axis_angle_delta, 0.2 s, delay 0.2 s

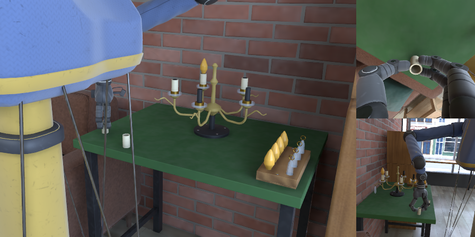R 447 249 28, -1 0 -100, -79 -61 0, 16, tips 0 -23 158, 15 14 160, -15 18 160. Base. Camera -544 -728 520, 80 51 -32, 54 -84 2

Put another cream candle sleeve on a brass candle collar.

position: 0.9 -3.2 4.5; gripper: 0.1; thumb: 0.0 0.3 -0.1; index: 0.0 -0.3 -0.1; middle: 0.0 -0.5 -0.2
base: 0.0 0.0 0.0
